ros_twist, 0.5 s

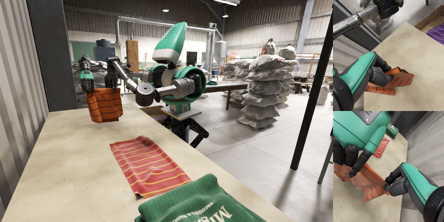R 556 -176 1076, 1 2 -100, 2 100 2, 0, tips 15 35 124, 21 48 125, 5 49 126, -13 47 122, -28 49 109. L 412 -172 1075, 0 -2 -100, 0 100 -2, 0, tips 15 -32 124, 21 -46 124, 5 -47 125, -12 -47 122, -28 -86 110. Base. Camera 648 975 1268, -47 -83 -29, -87 49 1

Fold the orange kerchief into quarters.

right_twist: {linear: {x: 0.000, y: 0.000, z: 0.000}, angular: {x: 0.00, y: 0.00, z: 0.00}}
right_gripper: {position: 0.000}
right_thumb: {thumb_x: 0.000, thumb_y: 0.000, thumb_z: 0.000}
right_index: {index_x: 0.000, index_y: 0.000, index_z: 0.000}
right_middle: {middle_x: 0.000, middle_y: 0.000, middle_z: 0.000}
right_ring: {ring_x: 0.000, ring_y: 0.000, ring_z: 0.000}
right_little: {little_x: 0.000, little_y: 0.000, little_z: 0.000}
left_twist: {linear: {x: 0.000, y: 0.000, z: 0.000}, angular: {x: 0.00, y: 0.00, z: 0.00}}
left_gripper: {position: 0.000}
left_thumb: {thumb_x: 0.000, thumb_y: 0.000, thumb_z: 0.000}
left_index: {index_x: 0.000, index_y: 0.000, index_z: 0.000}
left_middle: {middle_x: 0.000, middle_y: 0.000, middle_z: 0.000}
left_ring: {ring_x: 0.000, ring_y: 0.000, ring_z: 0.000}
left_little: {little_x: 0.000, little_y: 0.000, little_z: 0.000}
cmd_vel: {linear: {x: 0.000, y: 0.000}, angular: {z: 0.000}}
